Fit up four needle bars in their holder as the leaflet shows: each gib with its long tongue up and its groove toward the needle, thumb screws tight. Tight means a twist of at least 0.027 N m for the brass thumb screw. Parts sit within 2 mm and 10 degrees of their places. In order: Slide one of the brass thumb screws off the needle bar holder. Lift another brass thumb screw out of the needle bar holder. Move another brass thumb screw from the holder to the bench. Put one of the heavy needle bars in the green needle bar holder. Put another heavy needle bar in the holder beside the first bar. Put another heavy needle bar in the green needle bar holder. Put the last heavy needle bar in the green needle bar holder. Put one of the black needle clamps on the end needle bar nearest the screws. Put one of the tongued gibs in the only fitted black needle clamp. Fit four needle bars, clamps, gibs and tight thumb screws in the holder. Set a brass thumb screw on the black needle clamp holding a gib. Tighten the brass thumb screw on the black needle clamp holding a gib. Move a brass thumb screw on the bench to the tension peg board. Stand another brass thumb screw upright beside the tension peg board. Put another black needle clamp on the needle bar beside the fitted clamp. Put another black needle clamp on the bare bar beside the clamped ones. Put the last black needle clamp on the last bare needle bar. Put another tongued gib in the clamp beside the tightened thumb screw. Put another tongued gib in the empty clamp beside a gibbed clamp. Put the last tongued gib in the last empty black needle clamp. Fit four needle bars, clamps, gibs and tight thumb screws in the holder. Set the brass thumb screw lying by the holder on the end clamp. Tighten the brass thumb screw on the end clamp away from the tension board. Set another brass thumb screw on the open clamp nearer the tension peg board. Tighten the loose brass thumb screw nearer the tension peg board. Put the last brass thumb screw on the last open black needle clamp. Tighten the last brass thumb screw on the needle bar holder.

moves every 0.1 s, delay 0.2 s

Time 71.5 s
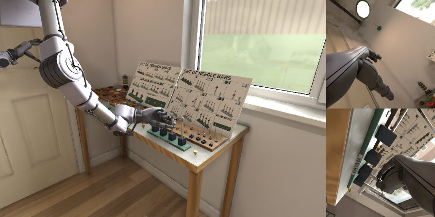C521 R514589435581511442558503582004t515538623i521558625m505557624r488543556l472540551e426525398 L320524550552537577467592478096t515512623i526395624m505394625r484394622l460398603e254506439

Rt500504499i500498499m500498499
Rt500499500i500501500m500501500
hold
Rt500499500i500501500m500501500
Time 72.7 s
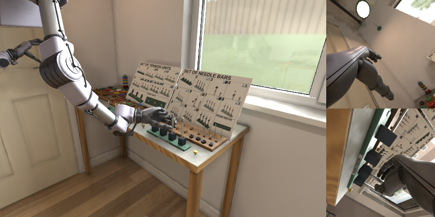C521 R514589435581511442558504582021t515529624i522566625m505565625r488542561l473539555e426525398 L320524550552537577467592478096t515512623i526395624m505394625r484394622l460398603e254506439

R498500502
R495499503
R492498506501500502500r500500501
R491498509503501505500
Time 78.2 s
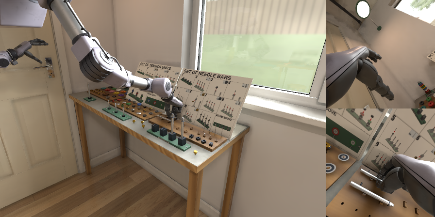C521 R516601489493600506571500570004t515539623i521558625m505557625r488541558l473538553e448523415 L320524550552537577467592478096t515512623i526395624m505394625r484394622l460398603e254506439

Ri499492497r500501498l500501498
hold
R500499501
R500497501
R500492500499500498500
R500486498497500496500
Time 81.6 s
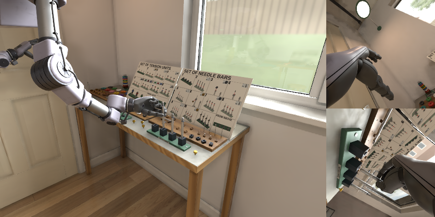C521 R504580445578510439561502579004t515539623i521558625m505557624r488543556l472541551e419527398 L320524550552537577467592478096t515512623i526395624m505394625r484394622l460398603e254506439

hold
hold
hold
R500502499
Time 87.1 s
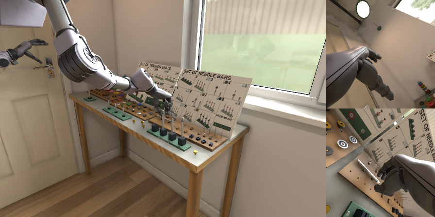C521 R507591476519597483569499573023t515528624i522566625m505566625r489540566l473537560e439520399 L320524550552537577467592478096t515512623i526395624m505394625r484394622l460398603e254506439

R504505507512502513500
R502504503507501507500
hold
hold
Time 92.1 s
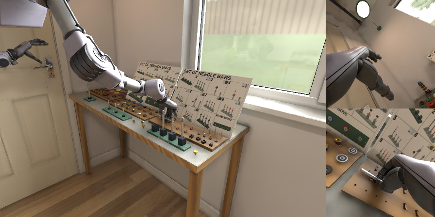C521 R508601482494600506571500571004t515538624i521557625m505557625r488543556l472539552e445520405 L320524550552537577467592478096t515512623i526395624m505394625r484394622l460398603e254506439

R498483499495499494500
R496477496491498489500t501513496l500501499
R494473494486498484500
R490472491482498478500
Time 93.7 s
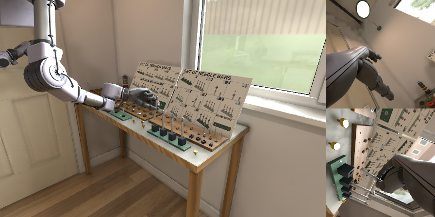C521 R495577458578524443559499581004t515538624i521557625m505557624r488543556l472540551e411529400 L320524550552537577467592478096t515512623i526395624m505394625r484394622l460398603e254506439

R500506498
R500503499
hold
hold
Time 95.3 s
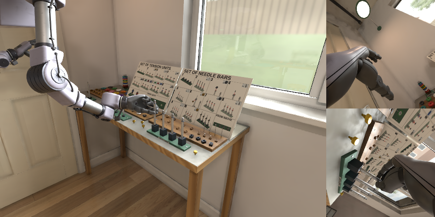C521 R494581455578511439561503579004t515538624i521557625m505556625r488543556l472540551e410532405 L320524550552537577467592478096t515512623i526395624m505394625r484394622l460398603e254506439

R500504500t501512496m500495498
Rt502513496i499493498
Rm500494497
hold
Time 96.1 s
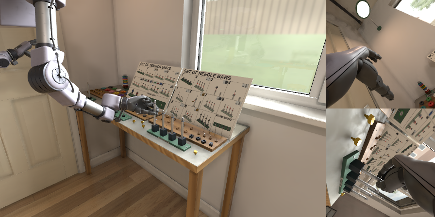C521 R495583455578511439561503579000t515543622i521554624m505553623r488543556l472540551e410532405 L320524550552537577467592478096t515512623i526395624m505394625r484394622l460398603e254506439

R500495500t501504499m500499500
R500495500t500494502i500503501m500503502r500497510l501497509
R500495500t500496502
R500495500t500501500i500499500m500500501r500498506l500499505
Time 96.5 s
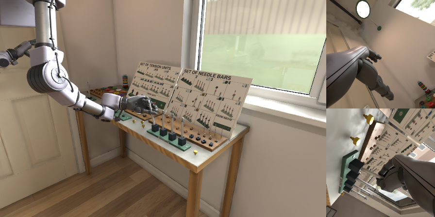C521 R494582455578511439561503579000t515544622i521554624m505553623r488543556l472540551e410532405 L320524550552537577467592478096t515512623i526395624m505394625r484394622l460398603e254506439

Rt500497501i500500501m500501501r500500503l500500502
hold
hold
hold
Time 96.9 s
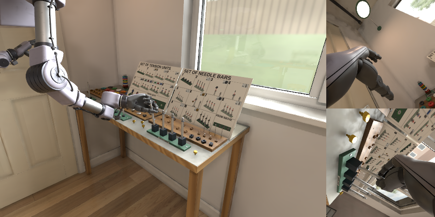C521 R494580455578511439561503579000t515542623i521555625m505554625r489540565l473538558e410532404 L320524550552537577467592478096t515512623i526395624m505394625r484394622l460398603e254506439

Rt500496500i500503500m500504500
Rt500493500i501506500m500507500
Rt500492500i501508500m500508500
hold
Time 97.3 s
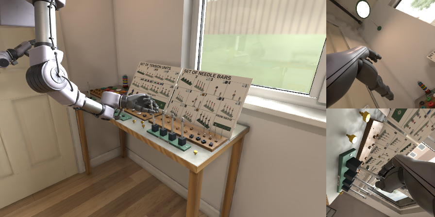C521 R494580455578511439561503579006t515536624i521558626m505558625r489540566l473537559e410532404 L320524550552537577467592478096t515512623i526395624m505394625r484394622l460398603e254506439

Ri500503500
hold
hold
R500500500501500502500
R499501501503500504500
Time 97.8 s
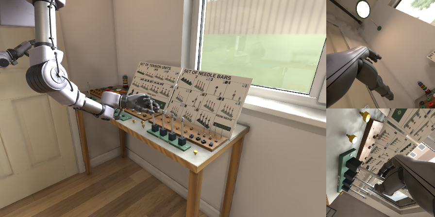C521 R494580455578511439561503579020t515530624i522564626m505564626r489540566l473537559e410532404 L320524550552537577467592478096t515512623i526395624m505394625r484394622l460398603e254506439

R498501501504500506500
R498501501505500507500
R498501502506500508500
R497501502507501509500
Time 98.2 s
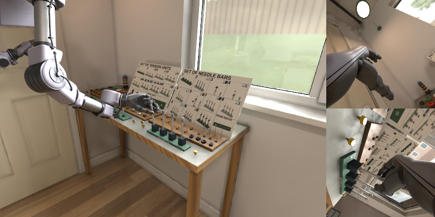C521 R494581455577519439561503579020t515530624i522564626m505564626r489540566l473537559e410531403 L320524550552537577467592478096t515512623i526395624m505394625r484394622l460398603e254506439

R497500502508501509500
R497500502507500509500
R498500502506500509500
R498500502505500507500
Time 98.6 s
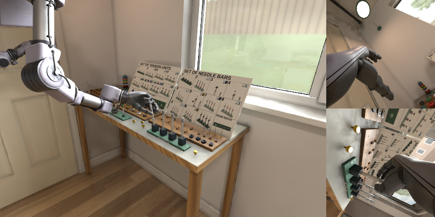C521 R492582456574534442561503579020t515530624i522564626m505564626r489540566l473537559e410530400 L320524550552537577467592478096t515512623i526395624m505394625r484394622l460398603e254506439

R498500502504500505500
R499501501502500503500
hold
R500500500
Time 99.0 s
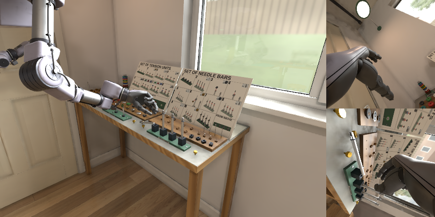C521 R492582457570545444561503579020t515529624i522564626m505564626r489540566l473537559e410528398 L320524550552537577467592478096t515512623i526395624m505394625r484394622l460398603e254506439

hold
hold
hold
hold
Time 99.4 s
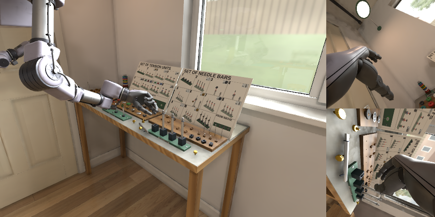C521 R491582457570545444561503579020t515529624i522564626m505564626r489540566l473537559e410528398 L320524550552537577467592478096t515512623i526395624m505394625r484394622l460398603e254506439

hold
hold
hold
hold
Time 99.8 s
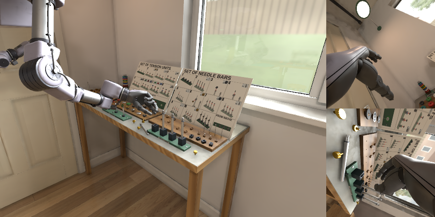C521 R491582457570545444561503579020t515529624i522564626m505564626r489540566l473537559e410528398 L320524550552537577467592478096t515512623i526395624m505394625r484394622l460398603e254506439

hold
R500499500 L500499500
R500494500e500494500 L500494500e500494500
R500487500e500487500 L500487500e500487500
R500480500e500480500 L500480500e500480500
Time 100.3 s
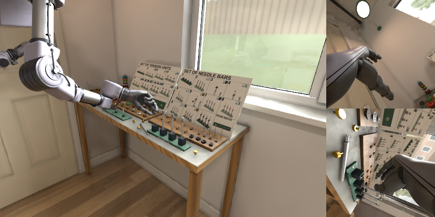C521 R491582457570545444561503579020t515529624i522564626m505564626r489540566l473537559e410528398 L320524550552537577468592478096t515512623i526395624m505394625r484394622l460398603e254506439

R500475500e501478499 L500475500e498477500
R500473500e501477498 L500473500e496476501
R500476500e501478499 L500476500e498478500
R500479500e500479500 L500479500e500479500
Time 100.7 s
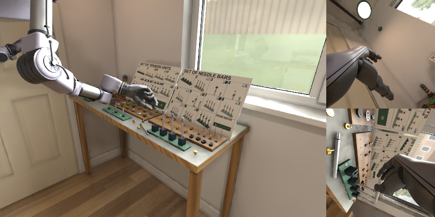C521 R491574457570545444561503579020t515529624i522564626m505564626r489540566l473537559e410521397 L320516550552537577468592478096t515512623i526395624m505394625r484394622l460398603e254499439

R500481500e500479501 L500480500e501480500
R500480500e500479500 L500480500e500479500
R500479500e500479500 L500479500e500479500
R500479500e500479500 L500479500e500479500
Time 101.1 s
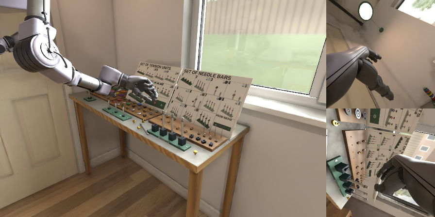C521 R492565457570545444561503579020t515529624i522564626m505564626r489540566l473537559e410512397 L320506550552537577467592478096t515512623i526395624m505394625r484394622l460398603e253490439

R500479500e500479500 L500479500e500479500
R500483500e499480502 L500483500e502481500
R500490500e499484503 L500490500e504486500
hold
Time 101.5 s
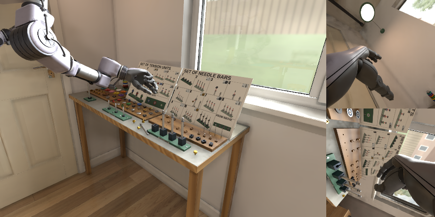C521 R491556457570545444561503579020t515529624i522564626m505564626r489540566l473537559e410503397 L320497550552537577467592478096t515512623i526395624m505394625r484394622l460398603e253481439

hold
hold
hold
R500499500
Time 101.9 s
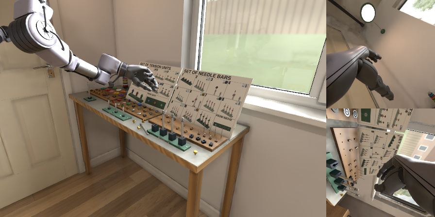C521 R491553457570545444561503579020t515529624i522564626m505564626r489540566l473537559e410499398 L320495550552537577467592478096t515512623i526395624m505394625r484394622l460398603e254477439

B499497501
B493486502
B485472505
R502499497500500500500 B480461507
B479458508
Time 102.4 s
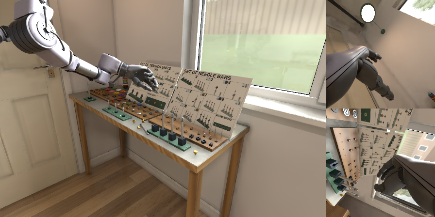C521 R492553457570546445561503579020t515529624i522565626m505564626r489540566l473537559e412499396 L321495549552537577467592478096t515512623i526395624m505394625r484394622l460398603e256477437

B482464506
B489479503
hold
hold
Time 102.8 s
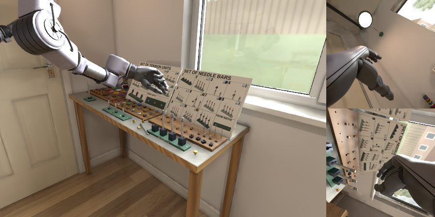C521 R504553444571545446559503580020t515529624i522565626m505564626r489540566l473537559e424499384 L331495533550537578468592477096t515512623i526395624m505394625r484394622l460398603e267477421

hold
L500500500
hold
hold
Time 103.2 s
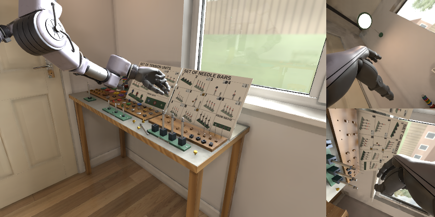C521 R505553443571546446559503581020t515529624i522565626m505564626r489540566l473537559e425499382 L332495532550537578468592477096t515512623i526395624m505394625r484394622l460398603e269477420

Rt500499500i500502500m500499499
Rt499490502i501512502m500492494
Rt499476502i502525502m500481477
Rt500465500i503534500m500481461
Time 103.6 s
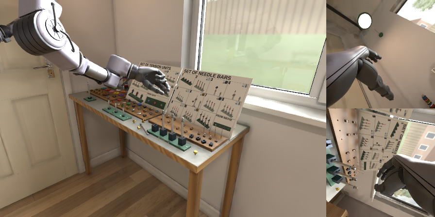C521 R505553443571546446559503581021t515529624i522566626m505563625r489540566l473537559e425499382 L332495532550537578468592477096t515512623i526395624m505394625r484394622l460398603e268477420

Rt501471498m500490459
Rt501481496i502515497m500497476
Rt500491498
Rm500500496
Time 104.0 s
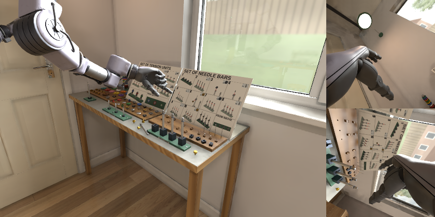C521 R505553443571546446559503581063t515494625i525600626m505543581r489540566l473537559e425499382 L332495532550537578468592477096t515512623i526395624m505394625r484394622l460398603e268477420

Ri500501500
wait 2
R499500501503502502500t500508501i499493501
R498499503507505503500t500512501i499490501
R495499507512509506500t500513501i499489500
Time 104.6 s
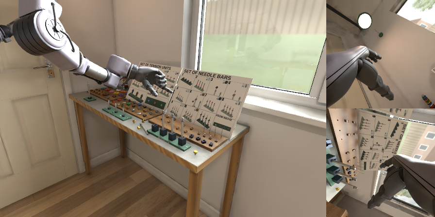C521 R505553443571546446559503581071t515488623i526605625m505543574r489540566l473537559e425499382 L332495532550537578468592477096t515512623i526395624m505394625r484394622l460398603e268477420

R491500510516513509500t500512501i499490500
R484503516521516511500t500511500i499490500
R479506521525519512500t500511500i499490500
R474512526526520513500t500511500i499490500
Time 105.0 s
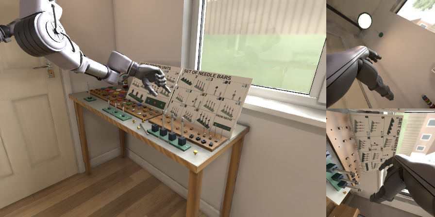C521 R503554446560559447568496573050t515502624i525591626m505543574r489540566l473537559e424500384 L332495532550537578468592477096t515512623i526395624m505394625r484394622l460398603e268477420

R472518528526520513500t500511500i499490500
R471528528525519513500t500509500i499489500
R472536526525518513500t500507500i499489500
R476544522523517512500t500507500i499489500
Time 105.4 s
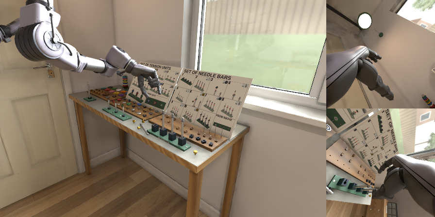C521 R492559457534585461587487547030t515516625i523578626m505543574r489540566l473537559e416505393 L332495532550537578468592477096t515512623i526395624m505394625r484394622l460398603e268477420

R480549517521516511500t500509500i500495500
R486553512518513509500t500504500i500495500
R490552508514510507500t500504500
R495545504509507505500t500503499i499495499
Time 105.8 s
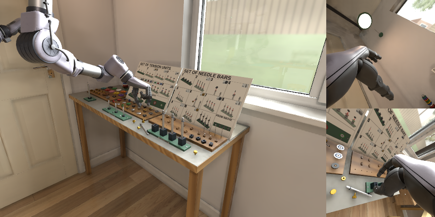C521 R481578467512598487598491519014t515525625i522566626m505543574r489540566l473537559e411508402 L332495532550537578468592477096t515512623i526395624m505394625r484394622l460398603e268477420

R497536502506504503500t500508498i499491497m500500498r500500498l500500498
R499524500t500501500i500501500m500501500r500500499l500500501
R500513499i500503501m500500501r500500501l500500501
R501506500m500500501r500500501l500500501
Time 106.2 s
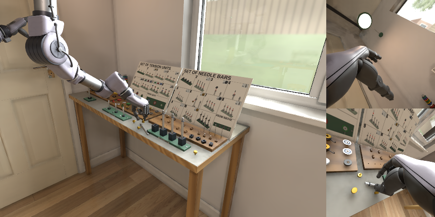C521 R478597470504600501600496507006t515531624i522560625m505543574r489540566l473537559e413510408 L332495532550537578468592477096t515512623i526395624m505394625r484394622l460398603e268477420

hold
hold
hold
hold
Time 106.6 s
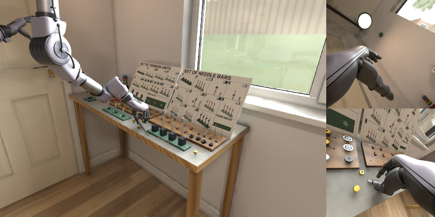C521 R478601470503600501600496507008t515530624i522563626m505544574r489540566l473537560e414510410 L332495532550537578468592477096t515512623i526395624m505394625r484394622l460398603e268477420

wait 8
R500502500
R500504499
R500506499
R501507499
R501507499
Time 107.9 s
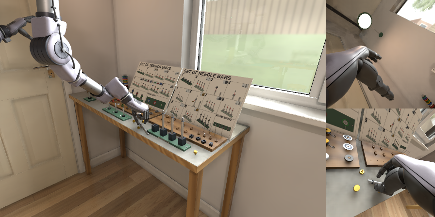C521 R478602470503600501600496507008t515530624i522563626m505544574r489540566l473537560e414511410 L332495532550537578468592477096t515512623i526395624m505394625r484394622l460398603e268477420

R500505499
R499504500
R500503501
hold
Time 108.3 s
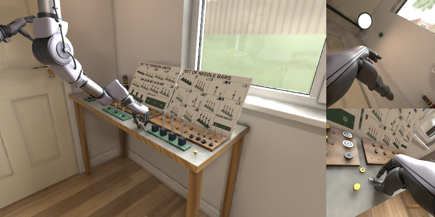C521 R478604470504600501600496507008t515530624i522563626m505544574r489540566l473537560e415511411 L332495532550537578468592477096t515512623i526395624m505394625r484394622l460398603e268477420

hold
Rt501501500
hold
hold
R499502499
Rt501502500
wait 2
Rt501504500i500496500
Rt500506500i499495500
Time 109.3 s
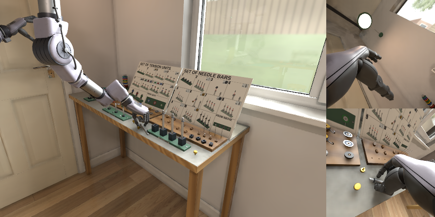C521 R478605470503600501600497508008t515530625i522563626m505544574r489540566l473537560e415511411 L332495532550537578468592477096t515512623i526395624m505394625r484394622l460398603e268477420

Ri499494500
Rt501503499i500498499
Rt501509498i499494498m500500499r500500499l500500499
Rt501512497i499491497m500500497r500500497l500500497
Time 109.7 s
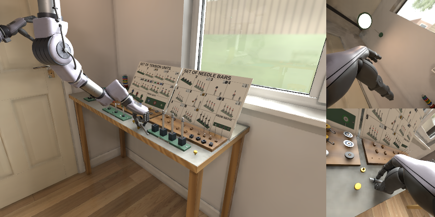C521 R478605470503600501600497508004t514531625i521557626m505544574r489540566l473537560e415511411 L332495532550537578468592477096t515512623i526395624m505394625r484394622l460398603e268477420

Rm500500497
Rt501507498i500495498m500500497r500500497l500500497
Rm500500497r500500497l500500498
Rm500500497l500500498
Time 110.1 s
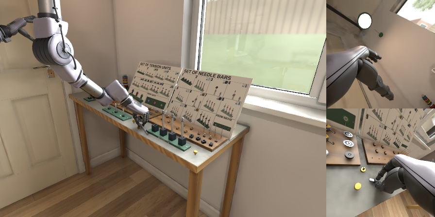C521 R478605470503600501600497508000t514535624i521553625m505544571r489540563l473537557e415511411 L332495532550537578468592477096t515512623i526395624m505394625r484394622l460398603e268477420

Rm500500497r500500497l500501498
Rt501503499i500498499m500500499r500500499l500500499
Rt500500501i500499500m500500502r500500501l500500501
Rt500499500i500501500r500500502
Rt500499500
Rt500499500i500501500
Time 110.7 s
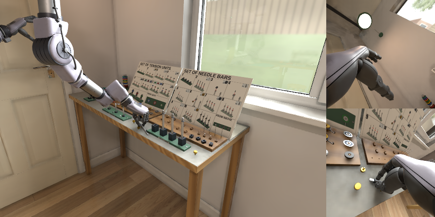C521 R478605470503600501600497507000t515535624i521554624m505544568r489540560l473538554e415511411 L332495532550537578468592477096t515512623i526395624m505394625r484394622l460398603e268477420

Rt500498500i500501500
Rt500495500i500504500
Rt500494500
Rt500493500
